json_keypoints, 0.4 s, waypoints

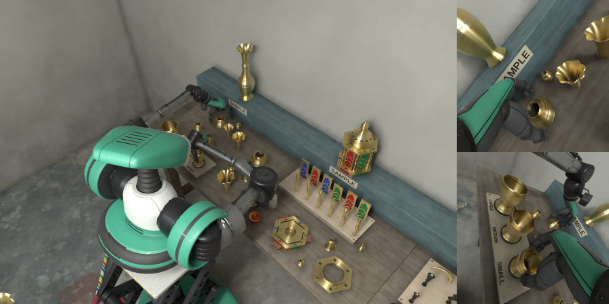R 430 199 73, 0 1 -100, 77 64 1, 50, tips 15 12 125, 24 77 125, 6 77 125, -10 43 56, -22 42 51. L 701 305 31, 1 -1 -100, -85 53 -1, 84, tips 15 3 124, 24 -96 125, 6 -96 125, -10 -40 66, -21 -39 60. Base. Camera -245 -652 1208, 49 48 -73, 65 -76 -7
{"right": {"points": [429.8, 197.3, 193.3, 403.5, 176.5, 72.9, 457.0, 221.2, 73.7], "thumb": [15.2, 12.2, 124.5], "index": [23.7, 77.2, 125.4], "middle": [6.0, 76.7, 125.4], "ring": [-10.4, 43.3, 55.6], "little": [-22.1, 41.5, 50.6]}, "left": {"points": [699.4, 306.0, 150.7, 656.8, 332.7, 30.1, 744.4, 277.5, 31.4], "thumb": [14.8, 2.7, 124.2], "index": [24.1, -95.7, 125.5], "middle": [5.9, -96.0, 125.3], "ring": [-10.0, -40.0, 66.2], "little": [-21.4, -39.1, 59.8]}, "base": [0.0, 0.0, 0.000]}

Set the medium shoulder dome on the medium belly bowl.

{"right": {"points": [429.7, 197.2, 207.9, 401.6, 174.8, 87.6, 458.7, 222.5, 88.4], "thumb": [15.2, 11.0, 124.5], "index": [23.7, 77.9, 125.5], "middle": [6.0, 77.4, 125.4], "ring": [-10.5, 41.9, 60.6], "little": [-21.4, 40.5, 55.1]}, "left": {"points": [700.1, 306.0, 132.7, 657.7, 332.7, 12.0, 745.2, 277.6, 13.5], "thumb": [14.9, 3.0, 124.6], "middle": [5.9, -95.7, 125.3], "ring": [-10.0, -40.0, 66.6], "little": [-21.0, -39.1, 60.2]}, "base": [0.1, 0.0, 0.000]}
